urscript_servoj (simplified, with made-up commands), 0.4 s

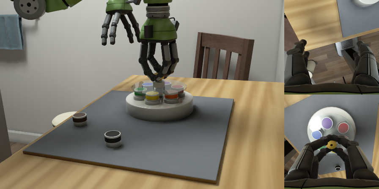R joints -31 20 53 17 35 -110 84, 541 78 108, 0 0 -100, 95 -30 0, 0, tips 19 -5 146, 18 6 146, -18 5 146, -18 -6 146. L joints 29 -41 63 97 120 160 159, 346 302 166, 11 -12 -99, -28 -96 9, 126, tips 18 74 147, 18 -74 147, -18 -74 147, -18 74 147. Torso joints 800. Base. Camera 771 -701 311, -32 90 -30, 94 33 -3
right: servoj([-0.5397, 0.3564, 0.9250, 0.2922, 0.6165, -1.9164, 1.4605])
right: rq_move(255)
right: set_thumb([0.019, -0.005, 0.146])
right: set_index([0.018, 0.006, 0.146])
right: set_middle([-0.018, 0.005, 0.146])
right: set_ring([-0.018, -0.006, 0.146])
left: servoj([0.5123, -0.7072, 1.1006, 1.6908, 2.0890, 2.7916, 2.7774])
left: rq_move(0)
left: set_thumb([0.018, 0.074, 0.147])
left: set_index([0.018, -0.074, 0.147])
left: set_middle([-0.018, -0.074, 0.147])
left: set_ring([-0.018, 0.074, 0.147])
set_torso([0.800])
set_base([0.000, 0.000, 0.0000])

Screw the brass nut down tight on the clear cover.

right: servoj([-0.5419, 0.3691, 1.0116, 0.1356, 0.5716, -1.8312, 2.3241])
right: set_thumb([0.018, 0.008, 0.139])
right: set_index([0.018, -0.014, 0.136])
right: set_middle([-0.018, -0.014, 0.135])
right: set_ring([-0.018, 0.012, 0.136])
left: servoj([0.5126, -0.7060, 1.0998, 1.6900, 2.0895, 2.7912, 2.7774])
set_base([0.000, 0.000, -0.0001])
